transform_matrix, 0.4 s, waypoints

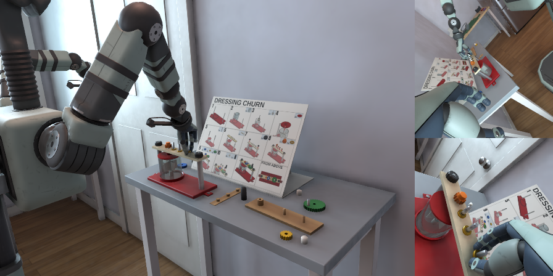R 472 -96 137, 5 2 -100, 86 50 5, 11, tips 12 27 104, 20 49 105, 5 51 105, -8 36 47. L 426 371 226, 0 0 -100, -15 99 0, 37, tips 13 -15 104, 20 -64 105, 5 -64 105, -8 -34 56. Base. Camera -184 -902 469, 66 70 -27, 72 -69 -7
right matrix: -0.505 0.862 0.045 0.472 0.863 0.505 0.020 -0.096 -0.006 0.049 -0.999 0.137; gripper: 0.011; thumb: 0.012 0.027 0.104; index: 0.020 0.049 0.105; middle: 0.005 0.051 0.105; ring: -0.008 0.036 0.047
left matrix: -0.989 -0.146 0.004 0.426 -0.146 0.989 0.004 0.371 -0.004 0.004 -1.000 0.226; gripper: 0.037; thumb: 0.013 -0.015 0.104; index: 0.020 -0.064 0.105; middle: 0.005 -0.064 0.105; ring: -0.008 -0.034 0.056
base: 0.000 0.000 0.000

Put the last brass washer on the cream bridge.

right matrix: -0.498 0.866 0.052 0.473 0.867 0.498 0.018 -0.096 -0.010 0.054 -0.998 0.138; gripper: 0.014; thumb: 0.012 0.026 0.104; index: 0.020 0.051 0.105; middle: 0.005 0.052 0.105
left matrix: -1.000 -0.015 0.001 0.467 -0.015 1.000 0.003 0.297 -0.001 0.003 -1.000 0.184; gripper: 0.049; thumb: 0.013 -0.008 0.104; index: 0.020 -0.070 0.105; middle: 0.005 -0.070 0.105
